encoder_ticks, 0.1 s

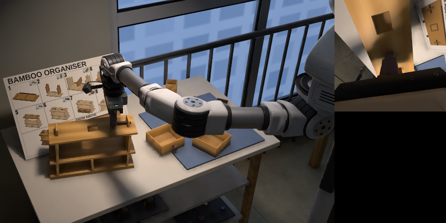R joints -56 98 95 76 83 86 -71, 828 191 173, 3 2 -100, 78 -63 1, 0. Torso joints 622. Base. Camera -19 1070 1081, 47 -67 -58, -80 -60 3
1415,3158,3124,2912,2997,3029,1240,0,622,0,0,2048

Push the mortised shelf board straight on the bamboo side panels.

1435,3145,3116,2851,2958,3064,1280,0,622,0,0,2048
